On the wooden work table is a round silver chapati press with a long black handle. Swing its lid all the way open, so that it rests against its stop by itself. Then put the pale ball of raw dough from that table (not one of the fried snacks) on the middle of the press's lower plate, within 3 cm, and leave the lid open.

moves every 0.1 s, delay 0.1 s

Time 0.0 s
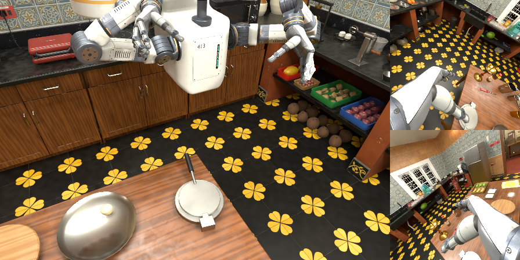C540 R481566418564543436432492427096t515488623i521606624m504606625r487607622l472604602e415583445 L572589428446562443417468545096t515512623i521394624m504394625r487393622l472396602e616590508

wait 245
R501501500501500500500
R502503499502499500500
R504505498503498499500
R506508497504498499500
R507510497506497499500
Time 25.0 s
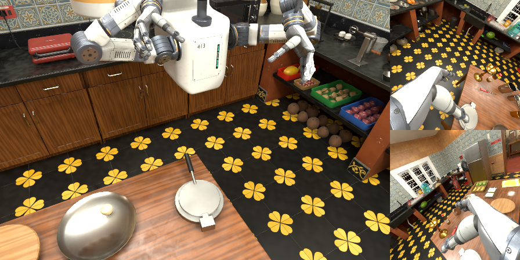C540 R482567417565544438433495426096t515488623i521606624m504606625r487607622l472604602e415583445 L572589428446562443417468545096t515512623i521394624m504394625r487393622l472396602e616590508

R509512497507497498500
R510514497509496498500
R511517497510496498500
R512519497511496497500e502506495
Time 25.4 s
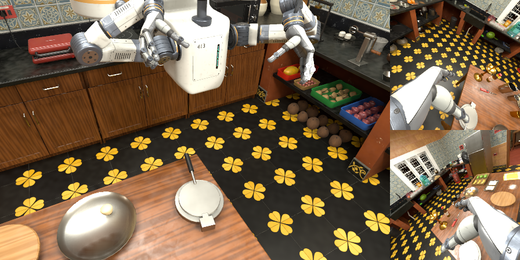C540 R486572416569549446437504423096t515488623i521606624m504606625r487607622l472604602e415584444 L572589428446562443417468545096t515512623i521394624m504394625r487393622l472396602e616590508

R513521498513496496500e502507494
R514523499515495496500e502506496
R515524500516496495500e501506496
R515525502517496494500e501507497
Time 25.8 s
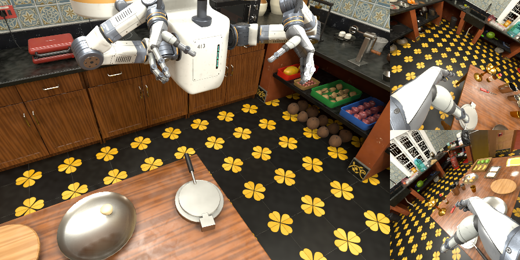C540 R492582416574555461442523422096t515488623i521606624m504606625r487607622l472604602e416586442 L572589428446562443417468545096t515512623i521394624m504394625r487393622l472396602e616590508

R515526503518496494500e500509497
R515528505520497494500
R515528507522499493500
R515529508523499492500
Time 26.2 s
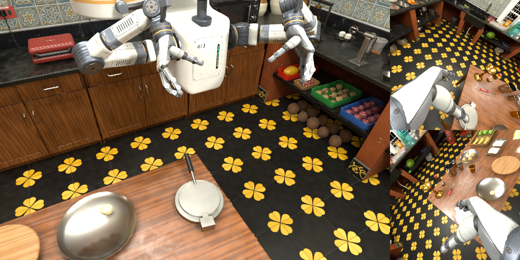C540 R499593418581556481449548429096t515488623i521606624m504606625r487607622l472604602e416590441 L572589428446562443417468545096t515512623i521394624m504394625r487393622l472396602e616590508

R514528509524500492500e499510499
R513527511525502493500e501511496
R513526512526503493500e501510497
R513525513527504492500e499508501
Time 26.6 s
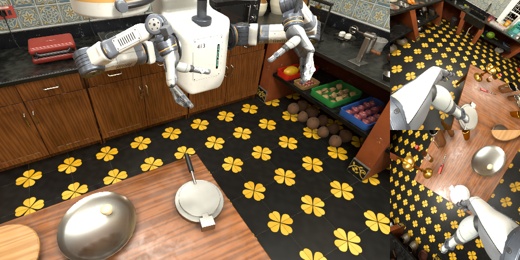C540 R506606423587550500456576453096t515488623i521606624m504606625r487607622l472604602e416594440 L572589428446562443417468545096t515512623i521394624m504394625r487393622l472396602e616590508

R511523513528506492500e497509501
R510522513530508493500
R510521512530510493500
R510520511530511494500
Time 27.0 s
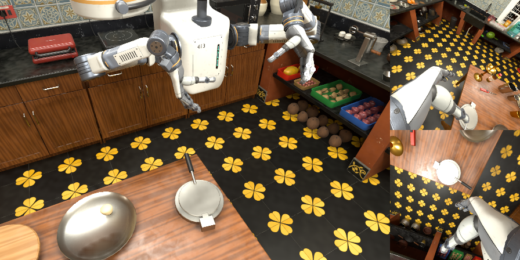C540 R511615430592537511463593494096t515488623i521606624m504606625r487607622l472604602e415597441 L572589428446562443417468545096t515512623i521394624m504394625r487393622l472396602e616590508

R509518510530512495500e498509502 Le501500500
R508518508531513496500e498509503
R507518507532515497500e497507504
R505517504531516498500e498504505
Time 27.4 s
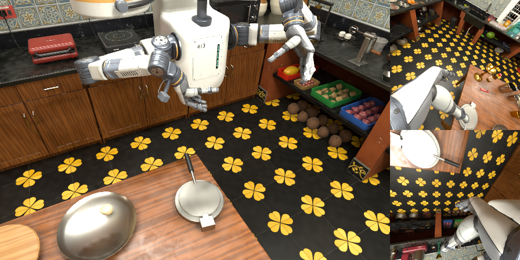C540 R515623434596525508474587542096t515488623i521606624m504606625r487607622l472604602e414601442 L572589428446562443417468545096t515512623i521394624m504394625r487393622l472396602e616590508

R504518503530517499500e497504506
R503519501530518500500e497504506
R502520499529518501500e498503505
R500521498529518502500e498502505
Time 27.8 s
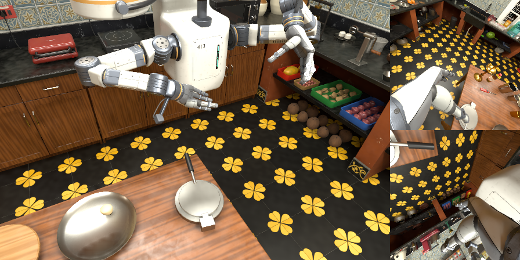C540 R517631434597524494491557582096t515488623i521606624m504606625r487607622l472604602e413603444 L572589428446562443417468545096t515512623i521394624m504394625r487393622l472396602e616591508

R499523497528519504500e498501505
R497524496527519505500e498501504
R495526497527519505500e498500505
R494527497525519506500e498500505
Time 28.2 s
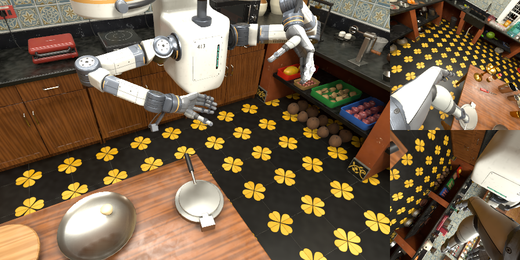C540 R517641432591535479515518597096t515488623i521606624m504606625r487607622l472604602e412603446 L572589428446562443417468545096t515512623i521394624m504394625r487393622l472396602e616590508

R492528497524519507500e499500504
R490529498524519508500
R488530499523518508500
R487530500521517508500
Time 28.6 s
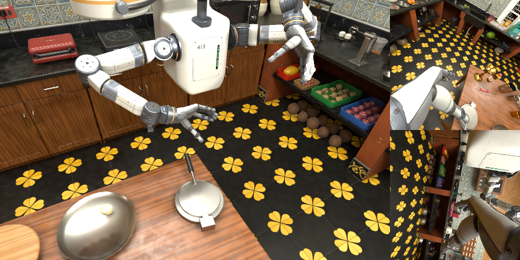C540 R513654431579554471542485589096t515488623i521606624m504606625r487607622l472604602e411603447 L572589428446562443417468545096t515512623i521394624m504394625r487393622l472396602e616591508

R486529501520516509500
R486528503518515509500
R485527504517515509500
R484526505516514508500
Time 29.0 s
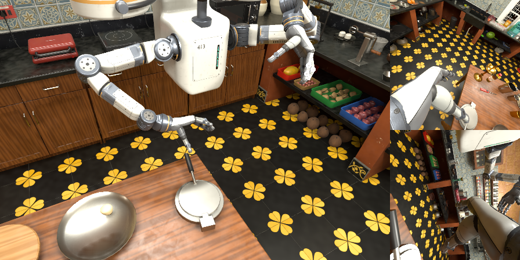C540 R507668431564572473565468569096t515488623i521606624m504606625r487607622l472604602e410603448 L572589428446562443417468545096t515512623i521394624m504394625r487393622l472396602e616591508

R485524505514513508500
R485523506513512508500
R486520506512510507500
R486518507511509507500
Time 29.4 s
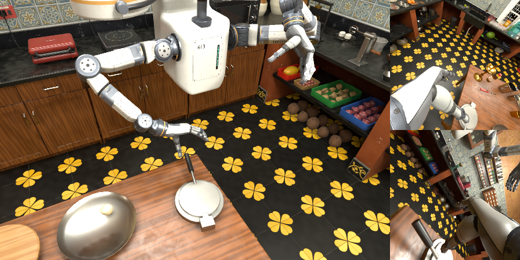C540 R499679434549584479581464546096t515488623i521606624m504606625r487607622l472604602e410603449 L572589428446562443417468545096t515512623i521394624m504394625r487393622l472396602e616591508

R487515506509508507500
R488514506508507506500
R490512505506506505500
R492509504505505504500
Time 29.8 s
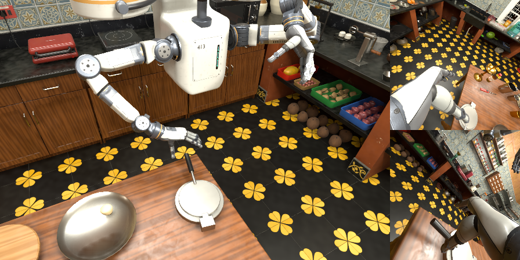C540 R493686436538591486589467530096t515488623i521606624m504606625r487607622l472604602e410603449 L572589428446562443417468545096t515512623i521394624m504394625r487393622l472396602e616591508

R494506503504504503500
R496504503e501500500
R498502502501501501500e500499500
R500501500e500500500
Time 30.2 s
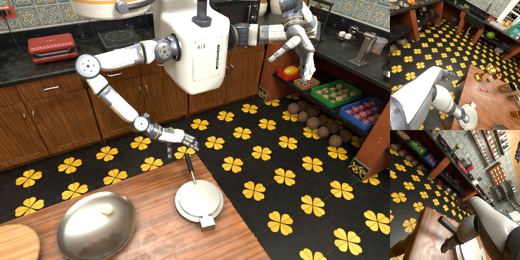C540 R490690438533594490592470523096t515488623i521606624m504606625r487607622l472604602e410602450 L572589428446562443417468545096t515512623i521394624m504394625r487393622l472396602e616590508

Re500501500
hold
hold
hold
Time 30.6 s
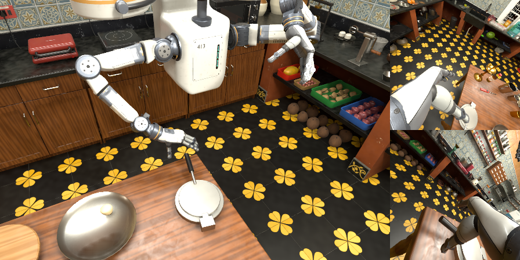C540 R490690438533594490593470523096t515488623i521606624m504606625r487607622l472604602e410603450 L572589428446562443417468545096t515512623i521394624m504394625r487393622l472396602e616590508

hold
R499500500e500499500
Re500499500
Re500500500
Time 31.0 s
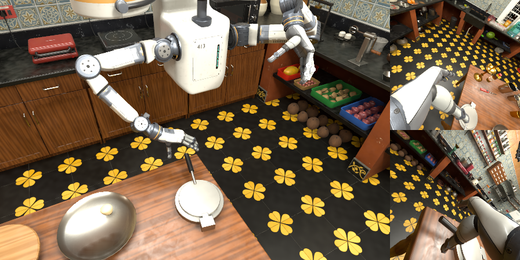C540 R490690438533594490593470523096t515488623i521606624m504606625r487607622l472604602e410602450 L572589428446562443417468545096t515512623i521394624m504394625r487393622l472396602e616590508

R500500500e500500500
Re500500500
hold
hold
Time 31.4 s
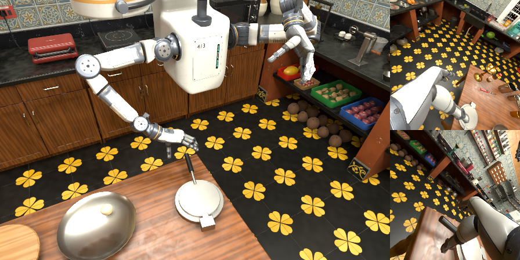C540 R490690438533594490593470523096t515488623i521606624m504606625r487607622l472604602e410602450 L572589428446562443417468545096t515512623i521394624m504394625r487393622l472396602e616590508

hold
hold
hold
hold
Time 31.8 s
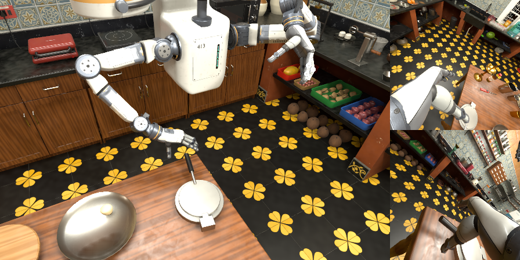C540 R490690438533594490593470523096t515488623i521606624m504606625r487607622l472604602e410602450 L572589428446562443417468545096t515512623i521394624m504394625r487393622l472396602e616590508

hold
hold
hold
hold
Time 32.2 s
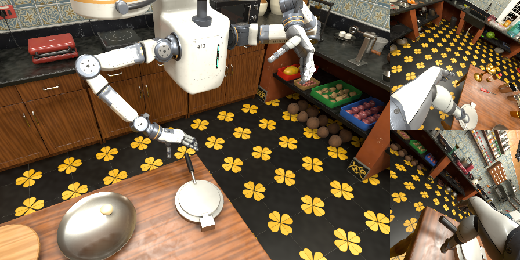C540 R490690438533594490593470523096t515488623i521606624m504606625r487607622l472604602e410602450 L572589428446562443417468545096t515512623i521394624m504394625r487393622l472396602e616590508

hold
hold
hold
hold
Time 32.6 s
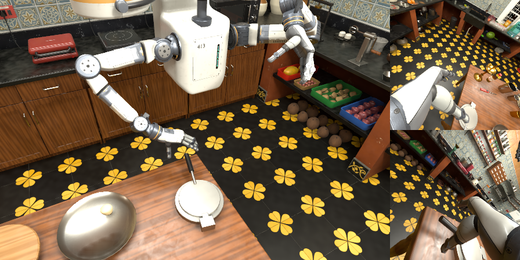C540 R490690438533594490593470523096t515488623i521606624m504606625r487607622l472604602e410602450 L572589428446562443417468545096t515512623i521394624m504394625r487393622l472396602e616590508

hold
hold
hold
hold
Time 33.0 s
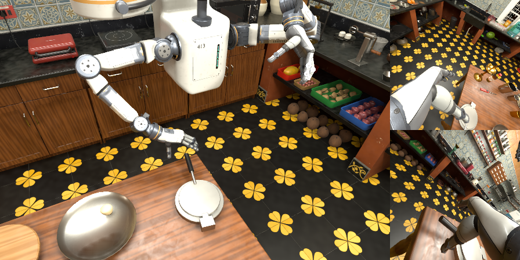C540 R490690438533594490593470523096t515488623i521606624m504606625r487607622l472604602e410602450 L572589428446562443417468545096t515512623i521394624m504394625r487393622l472396602e616590508

hold
hold
hold
hold
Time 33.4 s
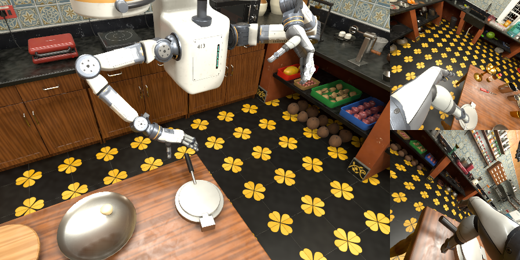C540 R490690438533594490593470523096t515488623i521606624m504606625r487607622l472604602e410602450 L572589428446562443417468545096t515512623i521394624m504394625r487393622l472396602e616590508

hold
hold
hold
hold
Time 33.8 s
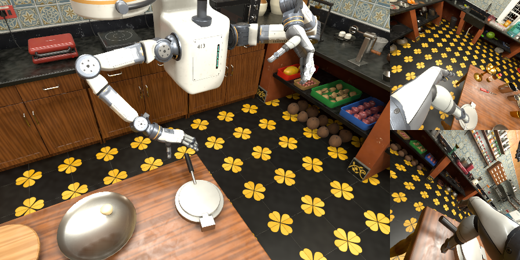C540 R490690438533594490593470523096t515488623i521606624m504606625r487607622l472604602e410602450 L572589428446562443417468545096t515512623i521394624m504394625r487393622l472396602e616590508

hold
hold
hold
hold
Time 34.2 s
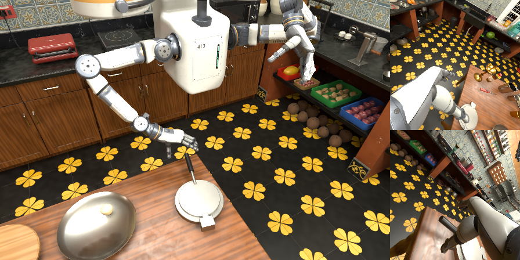C540 R490690438533594490593470523096t515488623i521606624m504606625r487607622l472604602e410602450 L572589428446562443417468545096t515512623i521394624m504394625r487393622l472396602e616590508

hold
hold
hold
hold
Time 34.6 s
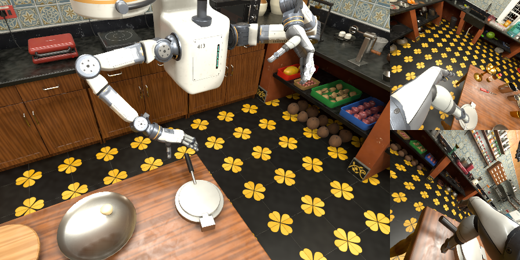C540 R490690438533594490593470523096t515488623i521606624m504606625r487607622l472604602e410602450 L572589428446562443417468545096t515512623i521394624m504394625r487393622l472396602e616590508

hold
hold
hold
hold
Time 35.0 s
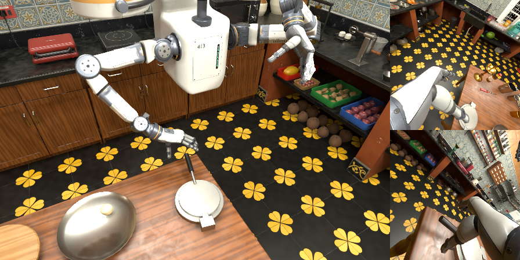C540 R490690438533594490593470523096t515488623i521606624m504606625r487607622l472604602e410602450 L572589428446562443417468545096t515512623i521394624m504394625r487393622l472396602e616590508

hold
hold
hold
R505506497t500503501i500497501m500496500r500497500l500498501
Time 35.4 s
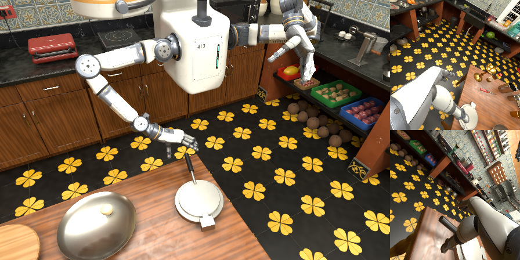C540 R490690438533594490593470523096t515488623i521606624m504606625r487607622l472604602e410602450 L572589428446562443417468545096t515512623i521394624m504394625r487393622l472396602e616590508

R510514495t500512501i500488501m500488500r500488500l500491505
R513521493m500488500r500488500l500492504
R514525493500501500500t500512500i500489500m500488500r500489500l501493503
R513526494t500511500i500489500m500488500r500488500l501489503
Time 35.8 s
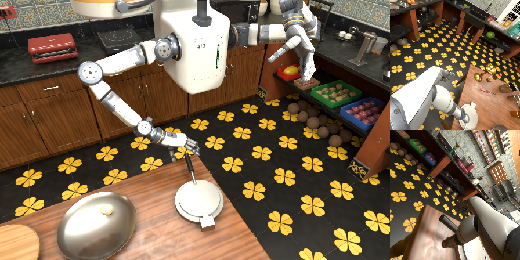C540 R493695436533594490593470523082t515498625i521595626m504596625r488596622l472597606e411610448 L572589428446562443417468545096t515512623i521394624m504394625r487393622l472396602e616590508

R512525496t500513500i500488500m500488500r500488500l500487502
R508519497t500513500i500489500m500488500r500488500l499489500
R505513498t500511500i500489500m500488500r500488500
R502507499t500510500i500488500m500488500r500488500l500492499
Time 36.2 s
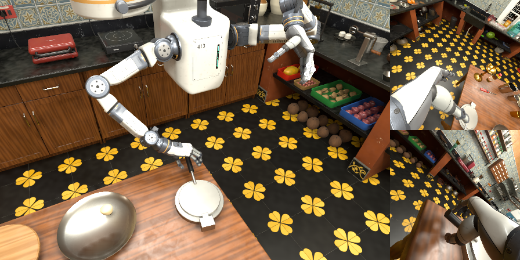C540 R499706434533594490593470522053t515513624i521581626m504581625r488582622l473580610e415621446 L572589428446562443417468545096t515512623i521394624m504394625r487393622l472396602e616590508

Rt500509500i500487500m500488500r500488500l500488500
R500500500t500510500i500487500m500488500r500488500l500488500
Rt500510500i500494500m500492500r500492500l500490500
Rt500510500i500494500m500494500r500494500l500495500
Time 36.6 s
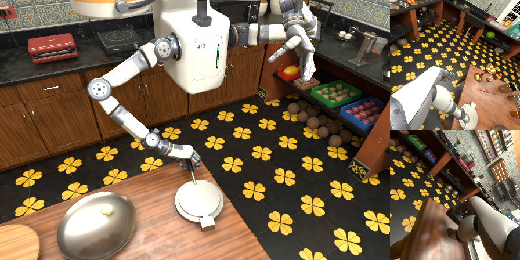C540 R499707434533594489593470522026t515525625i521565626m504566626r488566622l472568609e416622446 L572589428446562443417468545096t515512623i521394624m504394625r487393622l472396602e616590508

Rt500502499i500496499m500498499r500496500l500497500
Rt501505498i500493498m500496499
Rt500502500i500498500m500499500l500499500
Rt500506499i500498500m500499500
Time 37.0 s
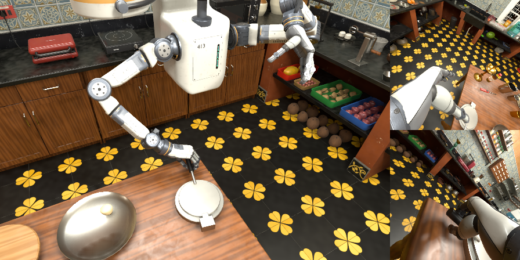C540 R499707434533594489593470522011t515533624i521558625m504560625r488560622l472562609e416622446 L572589428446562443417468545096t515512623i521394624m504394625r487393622l472396602e616590508

Rt500508498i500497499m500499499
Rt500499500i500502500m500500501
Rt500497502m500501501
Rt500495502i500503501
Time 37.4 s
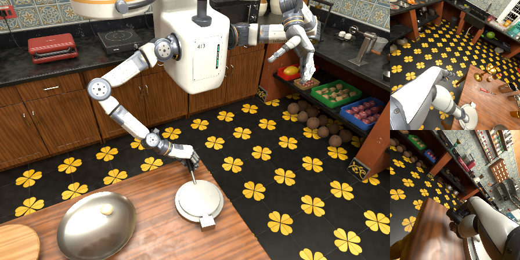C540 R499707434533594489593470522003t515539623i521556624m504558625r488559622l472562609e416622446 L572589428446562443417468545096t515512623i521394624m504394625r487393622l472396602e616590508

R501500500t500498501
hold
hold
hold
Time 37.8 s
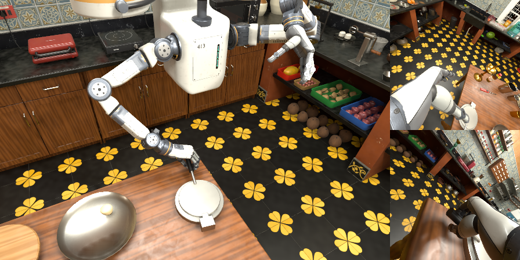C540 R499707434533594489593470522010t515534625i521559625m504559626r488559622l472562609e416622446 L572589428446562443417468545096t515512623i521394624m504394625r487393622l472396602e616590508

hold
hold
hold
hold
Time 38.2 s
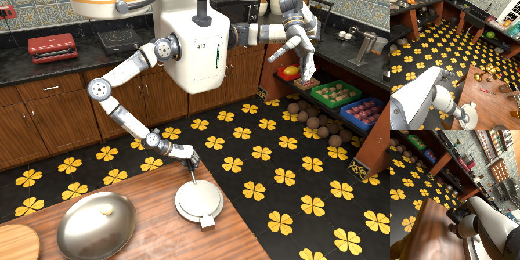C540 R499707434533594489593470522010t515534625i521559625m504559626r488559622l472562609e416622446 L572589428446562443417468545096t515512623i521394624m504394625r487393622l472396602e616590508

hold
hold
hold
hold
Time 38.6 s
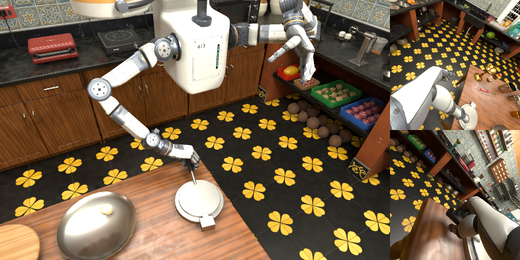C540 R499707434533594489593470522010t515534625i521559625m504559626r488559622l472562609e416622446 L572589428446562443417468545096t515512623i521394624m504394625r487393622l472396602e616590508

hold
hold
hold
hold
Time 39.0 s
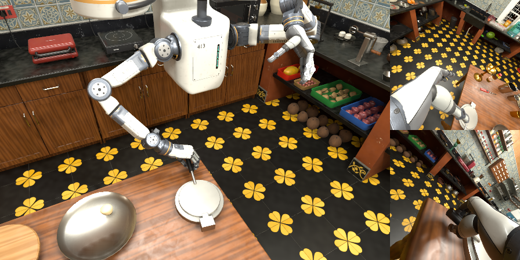C540 R499707434533594489593470522010t515534625i521559625m504559626r488559622l472562609e416622446 L572589428446562443417468545096t515512623i521394624m504394625r487393622l472396602e616590508

R499495500502501498500
R499489500505502495500
R500483499508502493500t500501500
R502478497509502492500
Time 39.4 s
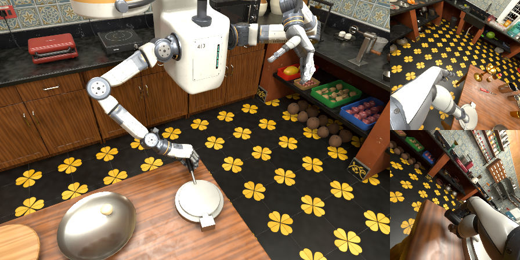C540 R499705434536593492592466519011t515533625i521559625m504559626r488559622l472562609e415621447 L572589428446562443417468545096t515512623i521394624m504394625r487393622l472396602e616590508

R503473495511504491500
R504469493513505489500t499505499
R504469491514505489500t499506498
R504470490514506490500t499507498
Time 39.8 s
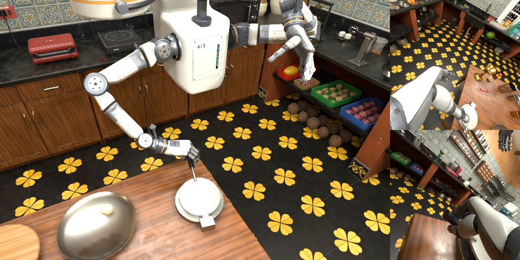C540 R500694433548588505587452508013t516531625i521559625m504559626r488559622l472562609e414618447 L572589428446562443417468545096t515512623i521394624m504394625r487393622l472396602e616590508

R505469488514507490500
R505470488513508491500t499506498
R505471486514508491500t499507498
R505472485514508491500r500499499
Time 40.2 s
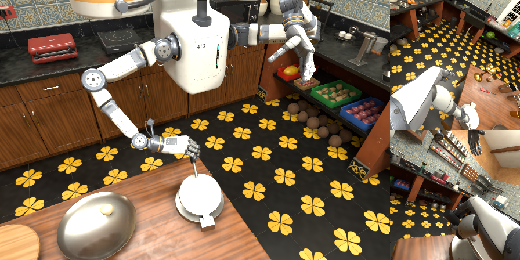C540 R502681429561577517579440488011t515533625i521559625m504559626r487560622l472562609e413614447 L572589428446562443417468545096t515512623i521394624m504394625r487393622l472396602e616590508

R506473483514509491500
R506474483514510492500
R506475481514510493500
R506477481513509494500
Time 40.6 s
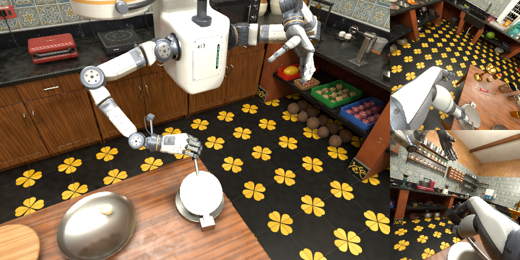C540 R505669422573565523568436465009t514536624i521559625m504559626r487560621l472562609e412612447 L572589428446562443417468545096t515512623i521394624m504394625r487393622l472396602e616590508

R506478480514510494500t501504500
R506479479514510494500t501503500
R506479478514510494500t501502500
R506481478513511495500
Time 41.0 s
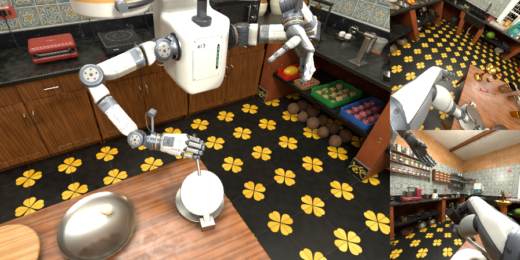C540 R508658413581552525556440443007t514537624i521559625m504559626r487559621l472562609e412611447 L572589428446562443417468545096t515512623i521394624m504394625r487393622l472396602e616590508

R506482477514511495500t501501500
R506483476513511495500
R507485475513511495500t501500500
R507486475513511495500
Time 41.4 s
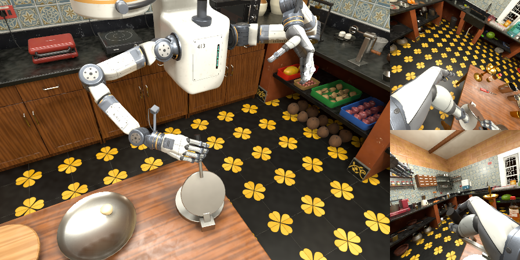C540 R510650403589541521541450423008t515536624i521559625m504559626r487559621l472562609e413611446 L572589428446562443417468545096t515512623i521394624m504394625r487393622l472396602e616590508

R506487474513512496500
R506488474513512496500
R507489472513512496500
R506491473512512497500t501500500
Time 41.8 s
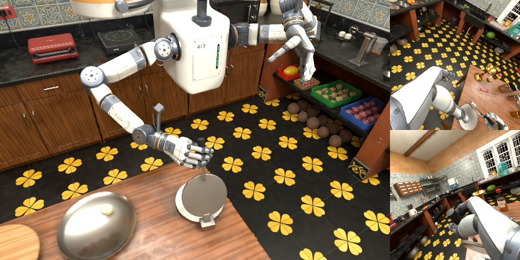C540 R514644392594532513524466409009t515535624i521559625m504559626r487559621l472562609e414613445 L572589428446562443417468545096t515512623i521394624m504394625r487393622l472396602e616590508

R505493478510510497500
R504496484507507498500
R504497486506506499500
R505497487505506499500
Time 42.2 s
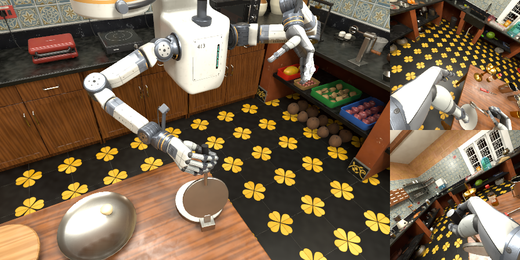C540 R516640382596526504509479403009t516535625i521559625m504559626r487559621l472562609e417619444 L572589428446562443417468545096t515512623i521394624m504394625r487393622l472396602e616590508

R504497484506507498500
R502498477509510498500t499500499
R503498471511513498500
R504499469512515498500
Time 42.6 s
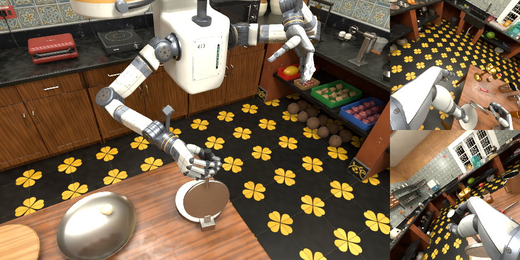C540 R519639375597524496499490401010t516534624i521559625m504559626r487559621l472562609e425638449 L572589428446562443417468545096t515512623i521394624m504394625r487393622l472396602e616590508

R505500469511515498500t499501500
R506501469511515499500
R506502470510515499500
R507503469510516500500
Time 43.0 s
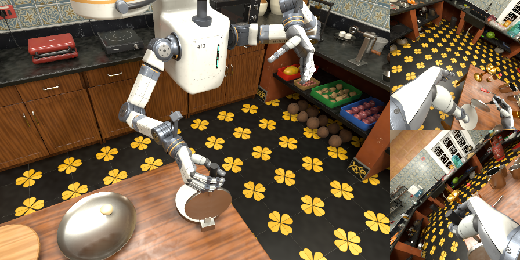C540 R521639361595524480478507403010t515534624i521559625m504559626r487559621l472562609e443650446 L572589428446562443417468545096t515512623i521394624m504394625r487393622l472396602e616590508

R507505469510516501500
R507506471509516501500
R506507473507514501500
R505507477506512502500t500499500
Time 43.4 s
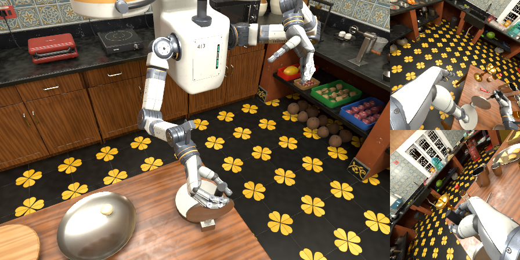C540 R524641347588529462456521413009t515535624i521559625m504559626r487559621l472562609e461652441 L572589428446562443416468545096t515512623i521394624m504394625r487393622l472396602e616590508

R504506483505510502500
R503504488503507502500
R502503492502505502500l501499500
R501501496
